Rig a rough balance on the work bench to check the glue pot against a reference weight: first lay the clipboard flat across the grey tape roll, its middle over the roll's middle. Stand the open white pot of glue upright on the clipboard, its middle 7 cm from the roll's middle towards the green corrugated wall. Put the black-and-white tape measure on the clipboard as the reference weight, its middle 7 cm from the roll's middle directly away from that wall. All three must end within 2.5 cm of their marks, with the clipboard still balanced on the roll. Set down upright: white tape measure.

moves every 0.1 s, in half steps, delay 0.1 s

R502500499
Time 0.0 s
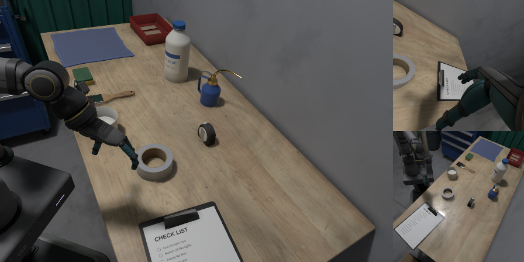C543 R467623353500600500596500472081t513490603i520589604m505590605e364574347

hold
Ri501500500
Rm501500500
Ri502500500m502500500
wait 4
R503502498500502500500i500498501
R516512495500510500500t500502501i500497501m500499500
R534528491500522500500t500509503i500493502m500495501
R557548485499538498500t500504501i500496500m500495500
R576564483499552498500t500505501i500496500m500493500
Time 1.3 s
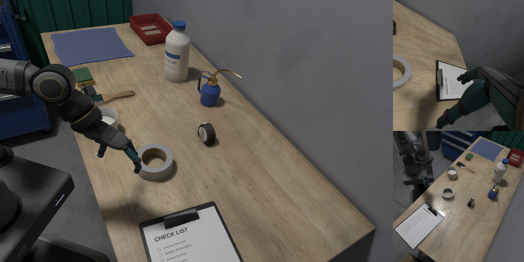C543 R472627352500600499592500461077t513495605i520583606m505586606e369572348

R588574482498560497500t500503499i500497499m500496499
R592576481498562497500t500506500i500496500m500494500
R592576481499562496500t500503500i500495500m500495500
R592576481499564496500t500506500i500495500m500493500
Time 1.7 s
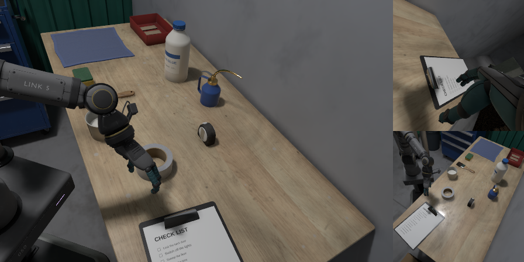C543 R487640348500600498572498430066t513500605i520578605m505579605e394571343

R588576482499564496500t500509500i500495500
R582574484496562495500t500509500i500495500m500495500
R572568484498546497500t500503500i500495500m500495500
R563562486498530497500t500503500i500495500m500495500
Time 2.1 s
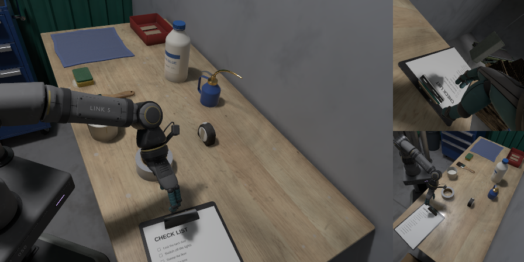C543 R502653346501600496542496409052t513508605i520572605m505573605e421582338

R548550487499514498500t500503500i500498500m500498500
R534538491t501517498i500492500m500492499
R519522495t500500499i500499500m500499500
Rt500497500
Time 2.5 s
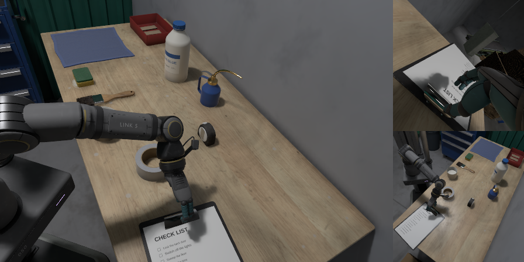C543 R509660344501600496536495407037t513517604i520566605m505567605e429589339

Rm500502501
R499498498
hold
hold
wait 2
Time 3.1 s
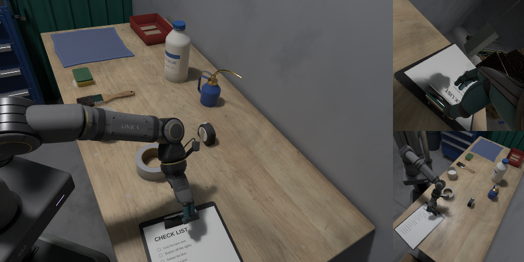C543 R509661344502600496536495407046t513510605i520569605m505569606e429589339

R499498496
hold
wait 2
R499518498
R498534497
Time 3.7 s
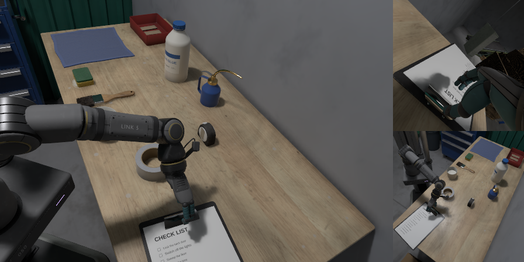C543 R509661344502600496536495407046t513510605i520569605m505569606e429589339

R498548497
R499548496
R499542496
R499534496
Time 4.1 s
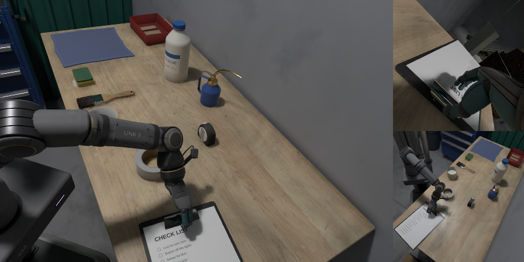C543 R509670343501600496536495407046t513510605i520569605m505569606e431591339

R499520498
hold
hold
Rt500504500i500497500m500497500
Rt500506500i500495500m500495500
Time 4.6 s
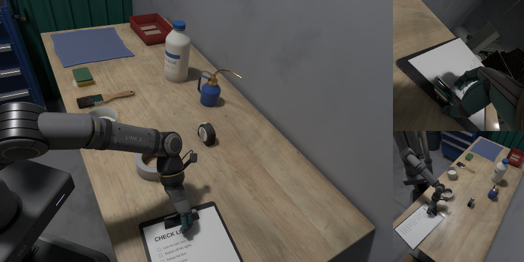C543 R509672343502600496536495407046t513510605i520568605m505569606e432592339

hold
Rt500505500i500495500m500494500
Rt500505500i500495500m500494500
Ri500495500m500494500
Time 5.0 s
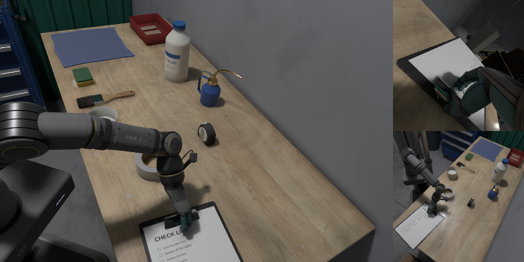C543 R509672343502600496536495407038t513513605i520563605m505564606e432592339

Rt500505500i500495500m500494500
Ri500495500m500494500
Rt500501500i500495500m500494500
Ri500500499m500494500
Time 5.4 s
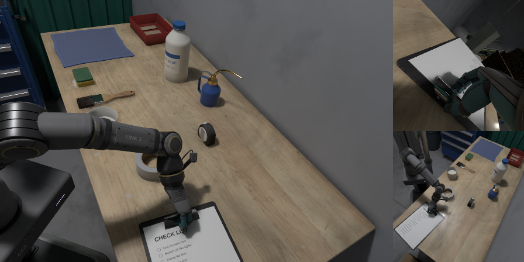C543 R509672343502600496536495407032t513514605i520558606m505558606e432591339

Rt501518496i499493498m500493497
Rt503533489i498486495m500488494
Rt505544481i498480492m499482490
Rm499481491
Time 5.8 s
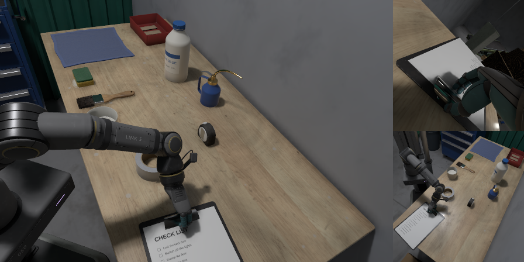C543 R509672343502600496536496407030t513515605i520557605m506557605e432592339

Ri497479492m499480490
Rm499480491
hold
hold
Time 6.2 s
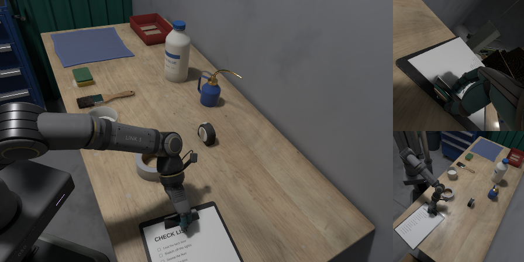C543 R509672343501600497536496407029t513515605i519556605m507556605e432592339

R500492500
R500480500497500500500
R500466500
R499456498496500498500
R499442498
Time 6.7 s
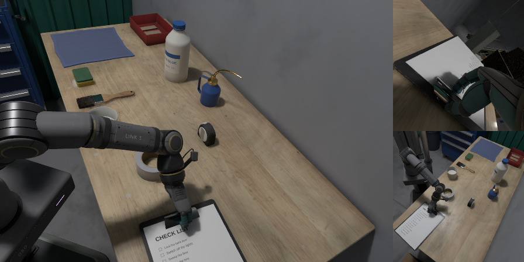C543 R509669343501600496536496407028t510515605i519555605m508556605e431590339

R500432497495500497500
R502422499493500498500
R500420500493500498500t511543481i498481493
R500430500493500498500
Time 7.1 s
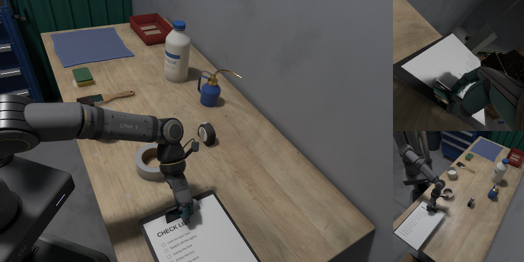C543 R509657343502600494536493407028t508515605i519555605m508557605e427587340

R499448498
R500470497
hold
Rt510543480m497480490
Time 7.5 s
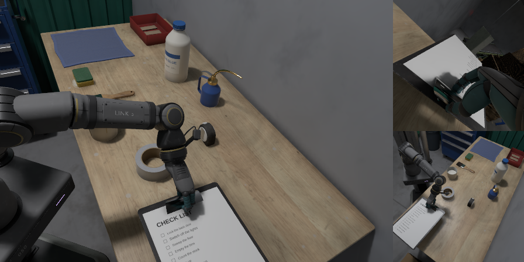C543 R509649343503600492536491407028t510515605i519555605m508556605e425585341

R499498498
hold
R496498498499498498500t510543480m495479489
R484498500499490498500
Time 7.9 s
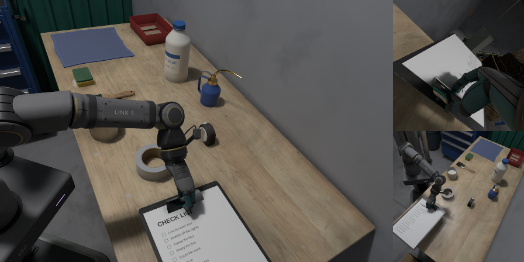C543 R509648343503600492536491407028t511515605i520555605m509556605e425585341

R469498499499480498500m497480490
R454496503499470498500i499479492m505486494
R447496504498464501500t499544480m505491496
R444498506498458501500t494543480i500478491m504491496
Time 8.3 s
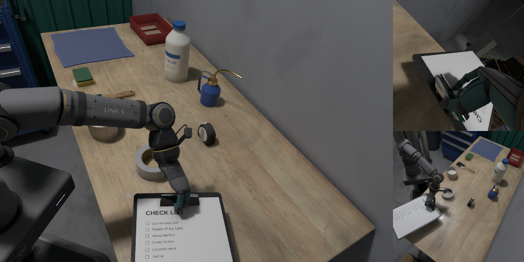C543 R504648344505600492547491412027t525515605i518557605m502552604e416579340

R441498506498456501500t493543481m502487494
R442498508498454501500m501484492
R443498509498454501500
R449498510500454500500t503542481i496480492m498479490
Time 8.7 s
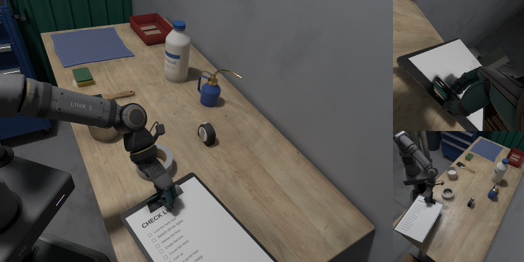C543 R494649345506600494569492428028t511516605i522556605m506558606e401573341

R453498509500456500500
R459496509500460500500
R463498509500464500500t509542481m503479490
R469496509500466500500
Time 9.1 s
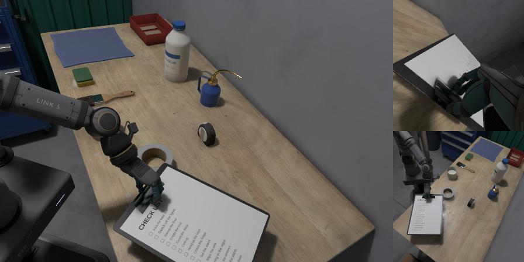C543 R485649348506600495586492449029t509515605i520556605m500558606e388571345

R472498507500470500500
R476496509499472498500
R478498507499474498500
R481496508502474499500
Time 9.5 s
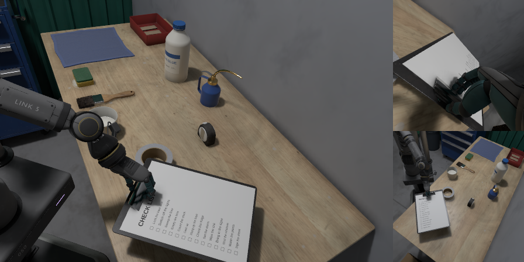C543 R480649349507600496594492466028t510516605i520556605m504558606e381571347

R482498506502476499500
R482498506502476499500
R483498508499476498500
R483498508500476500500
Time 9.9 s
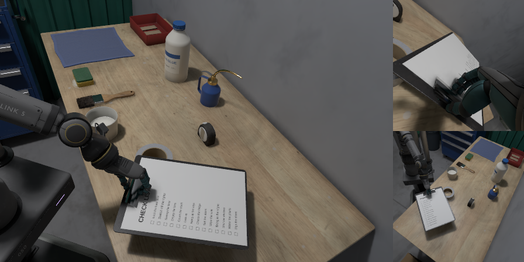C543 R477649351507600498598493481028t510516605i521556605m504558606e376571346

R485498507502476499500t510542481i497479492
R485498507502476499500
R485498507502476499500
R486498508502476499500
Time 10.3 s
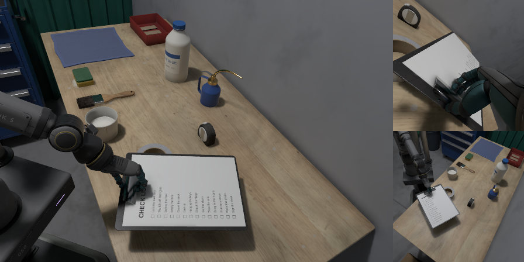C543 R474649353507600499600493496028t512515605i523555605m504557606e374571343

R486498508502476499500
R486498508500474497500
R486498508499474498500
R487498510502474499500
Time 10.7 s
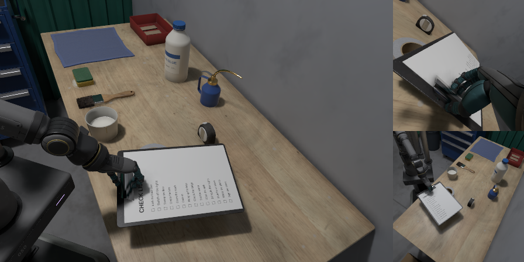C543 R472649355507600501599493511028t512515605i523555605m504557606e372571338

R487498510502474499500
R487498510502472499500
R486498508500470500500t509543481i494479491e497504474
R487498510502468499500
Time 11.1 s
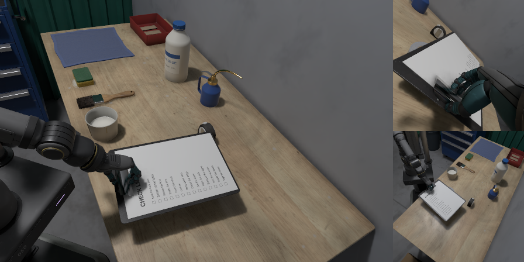C543 R469649357507600502596493527028t512515605i523555605m504557606e371572333

R487498510502468499500
R486498511502466499500
R486498511502464499500
R486496511502462499500
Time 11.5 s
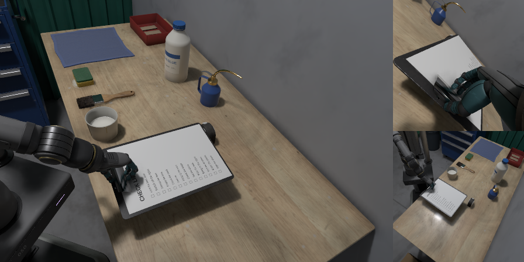C543 R467649359505600503589494546029t515515605i522555605m504556605e372573327

R486498511502462499500
R486498508502466499500
R489498509502472499500
R494496505502482499500
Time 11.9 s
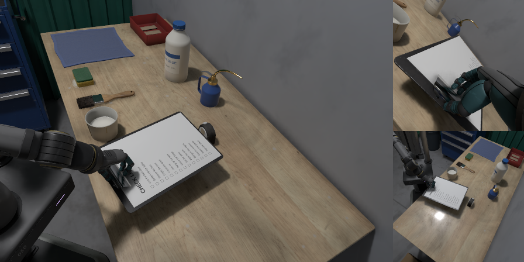C543 R464649361505600505576493564029t515514605i522555605m504556605e374574322

hold
Rt505543480i495478490m501482491
hold
hold
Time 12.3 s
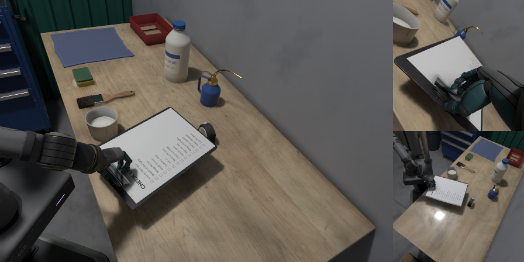C543 R463649362504600505573493569028t515514605i525554605m507556605e374574322

R500508500499500498500i490479490m497483492
R500520503498500497500
R497532505495500497500
R495536507493500495500
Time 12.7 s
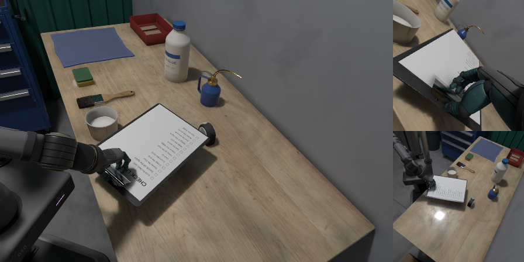C543 R463651362505600503572494569028t513514605i525553604m508556605e375574323

R492534506493500495500
R494530505495500494500t508544480
R497524502498500497500
R498518501
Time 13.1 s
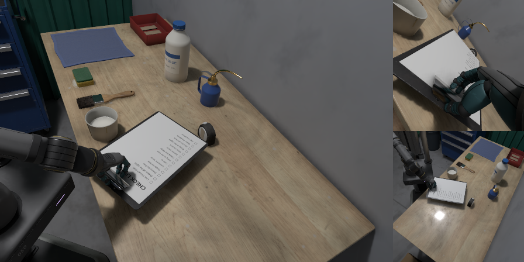C543 R462657363507600499572495569028t514514605i525553604m508556605e377573324

R500510500
hold
Rt508545479i492478489
hold
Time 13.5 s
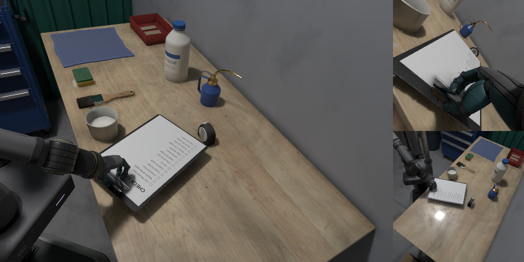C543 R462659363507600498572496569028t514514605i525553604m508556605e378573324

Ri494478490
R500500497500500500500t507537487i499484494m498487495
Rt500513498i501493498m500496499
Rt494500500i503500500m501502501
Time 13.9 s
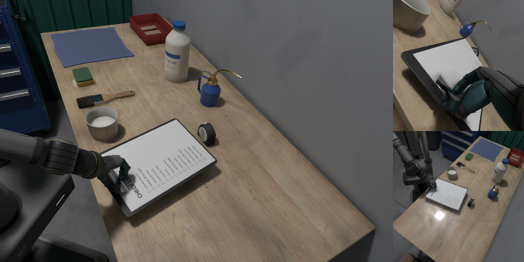C543 R462659363507600498572496569028t520514605i517555605m506554605e378573324

Rt494499500i501501500m501503500
R500498500t496499500i501502500m501503500
Rt498498500i501502500m501503500
Rt499495499i501505500m500506500
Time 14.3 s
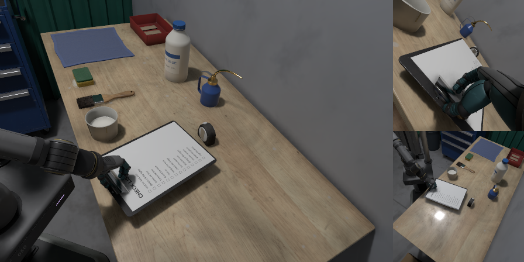C543 R462659363507600498572496569033t514512605i519557605m508557605e378573324

Rt499498499i501506500m499506500
Rt499502500
Rt499505500m498502500
Rt499503500i500503500m499503500
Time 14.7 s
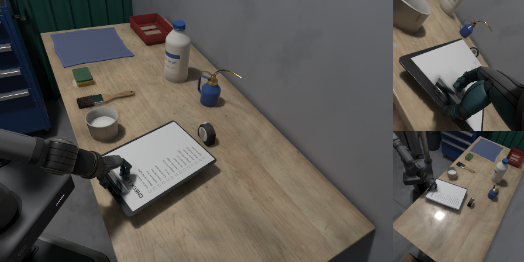C543 R462659363507600498572496569040t513510605i520563605m507563605e378573324

R502492499m499502500
R502482499t500499500i500504501m500503500
R502470499t500497500i500504501m500503500
R500464497i500503500m500503500
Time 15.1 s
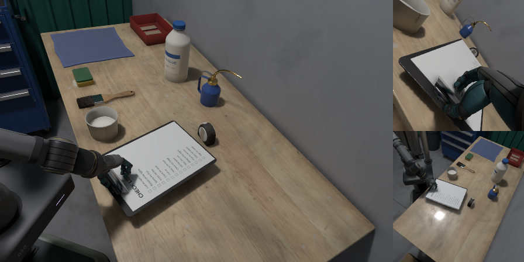C543 R462657363507600498572496569042t513512605i520567605m506566605e376573324

R500472497
hold
R502496499
hold
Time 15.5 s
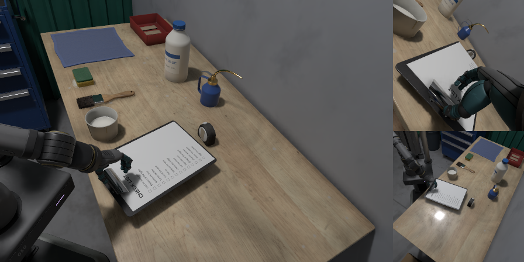C543 R462653363507600498572496569046t513510605i520568605m506569605e374573324

hold
hold
hold
R503500500
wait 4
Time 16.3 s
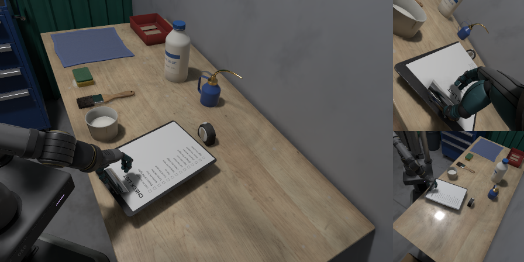C543 R462653363507600498572496569046t513510605i520569605m506569605e374573324

Rt500495501i500507500m500503500
Rt500482499i500521496m499514498
Rt500469492i499533489m499525495
Rt499467486i498533485m498532490
Rt498475486i498522488m498528488
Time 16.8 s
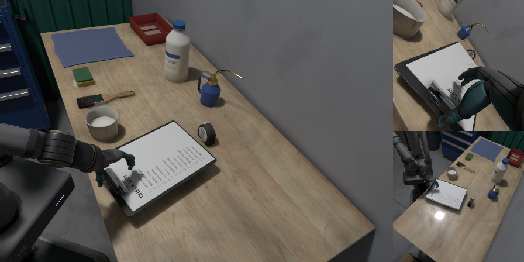C543 R462653363507600498572496569081t512482599i519599597m505592601e374573324

Rt500487490m499518490
Rt501494494m499509494
Rm500504497
R498498501
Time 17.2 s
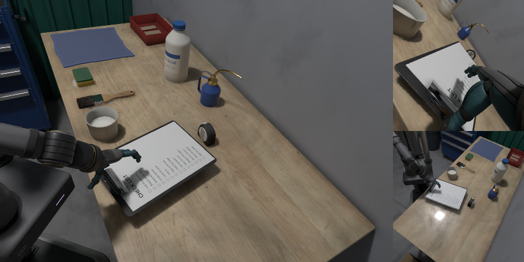C543 R462653363507600498572496569081t513469590i518609590m503610591e374573324

R494490515
R485480535
R474474567501500502500
R464472593501500504500
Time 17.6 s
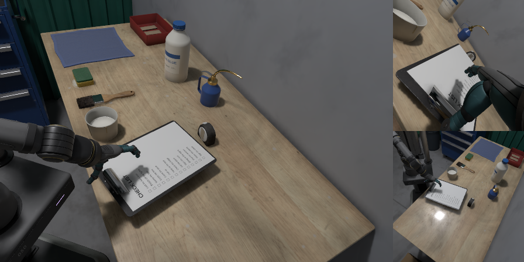C543 R460651369507600498572496569081t513469589i518609590m503611591e372573325

R456476612
R453478621502500506500
R450482627502500506500
R450484627502500506500
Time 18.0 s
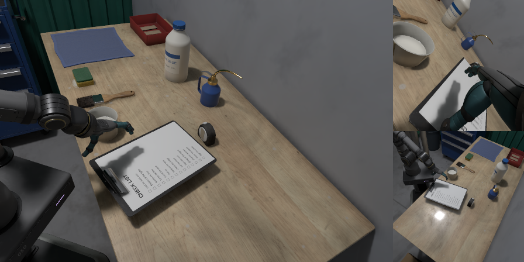C543 R452647390504600499572498569081t513469589i518609590m503611591e371572331

R450488627502500506500
R452490623504500505500
R456500609504500505500
R464510590504500505500
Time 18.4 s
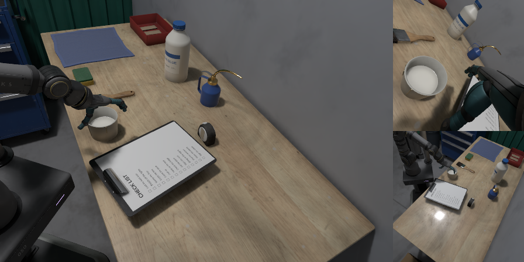C543 R443645411501600499573500569081t513469589i518610590m504611591e374571339

R474520564
R484522544
R492516522
hold
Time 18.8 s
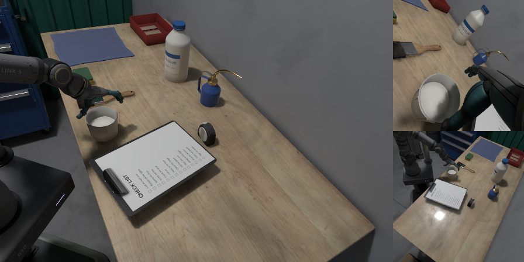C543 R439649421500600500573500569081t513469589i518610590m504611591e379570343

hold
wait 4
R502498496
hold
hold
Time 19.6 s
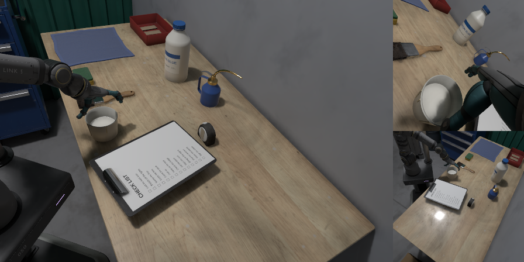C543 R439649421500600500573500569081t513469589i518610590m504611591e379570343

hold
R497522500
R496544501
R494556502
